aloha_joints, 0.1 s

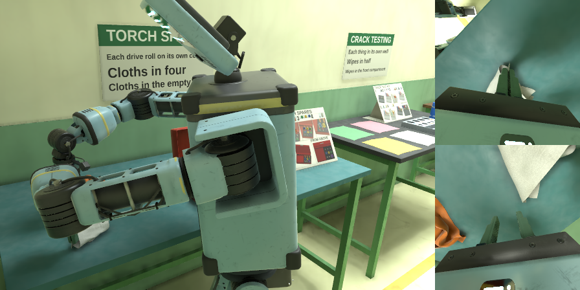R joints 94 27 -105 73 -88 72 -128, 541 -185 86, 1 1 -100, 10 99 1, 38. L joints 82 10 -97 76 -98 71 145, 459 -15 40, -3 -14 -99, 98 -20 0, 2. Torso joints 517. Base. Camera 36 883 665, 0 -95 -32, -100 -1 4
[1.436, 0.173, -1.685, 1.320, -1.705, 1.234, 2.532, 0.02, 1.642, 0.472, -1.840, 1.272, -1.533, 1.263, -2.237, 0.34, 0.517, 0.000, 0.000, 0.000]

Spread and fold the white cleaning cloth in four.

[1.441, 0.207, -1.706, 1.418, -1.735, 1.247, 2.605, 0.00, 1.622, 0.428, -1.841, 1.240, -1.541, 1.253, -2.187, 0.34, 0.517, 0.000, 0.000, 0.000]
